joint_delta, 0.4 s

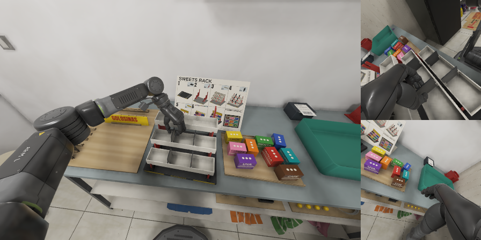R joints 104 138 -70 139 94 -80 19, 166 -479 291, 0 0 -100, 95 -30 0, 96, tips 15 -12 123, 21 106 124, 4 106 125, -13 107 122, -28 104 102. L joints 81 27 -79 73 110 -80 -61, 488 79 154, -6 9 -99, 27 96 8, 17, tips 16 -32 124, 19 -64 123, 3 -64 121, -10 -40 66, -21 -39 60. Torso joints 315. Base. Camera 86 6 611, 73 7 -68, 9 -100 0

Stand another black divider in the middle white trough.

Rt500500500i500500500m500500500r500500500l500500500 L518504505506510487514502t499500501i504499502m503500504r499500500l500500500 B500500500
